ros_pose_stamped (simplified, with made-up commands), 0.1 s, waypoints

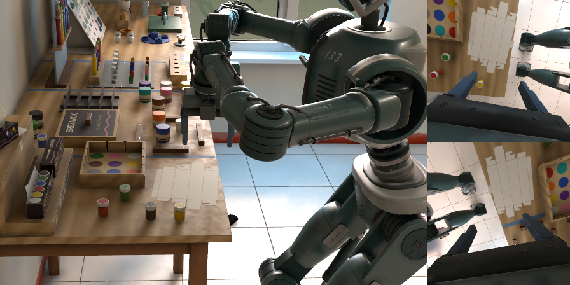R 357 -126 171, 1 11 -99, 99 -10 0, 100. L 393 62 169, -2 -15 -99, -99 12 0, 90. Base. Camera 536 1478 780, -10 -91 -40, -99 9 4
right_pose: {position: {x: 0.3565, y: -0.1261, z: 0.1710}, orientation: {x: -0.742, y: -0.668, z: -0.042, w: 0.039}}
right_gripper: {position: 0.1000}
left_pose: {position: {x: 0.3931, y: 0.0620, z: 0.1686}, orientation: {x: 0.660, y: -0.747, z: 0.051, w: 0.058}}
left_gripper: {position: 0.0905}
base: {forward: 0.0000, left: 0.0000, turn_left: 0.000}

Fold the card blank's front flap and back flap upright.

right_pose: {position: {x: 0.3592, y: -0.1038, z: 0.1460}, orientation: {x: -0.740, y: -0.668, z: -0.060, w: 0.051}}
right_gripper: {position: 0.0954}
left_pose: {position: {x: 0.4119, y: 0.0551, z: 0.1436}, orientation: {x: 0.660, y: -0.748, z: 0.045, w: 0.047}}
left_gripper: {position: 0.0625}
base: {forward: -0.0001, left: 0.0001, turn_left: 0.000}
